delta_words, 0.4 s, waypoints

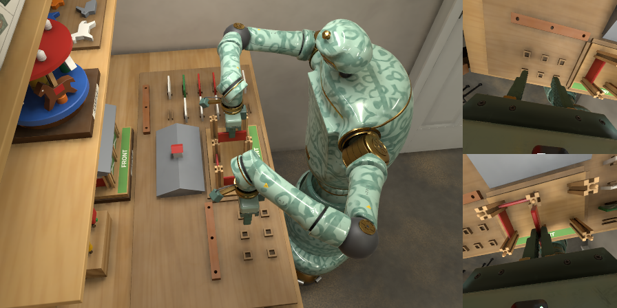R -2 1018 857, -1 100 1, -11 -1 99, 7. L 37 988 544, -1 100 0, -11 0 99, 46. Base. Camera 1193, 0 80 60, 100 0 0

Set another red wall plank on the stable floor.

R down 9 away 1 tipaway 0 close 7 L right 0
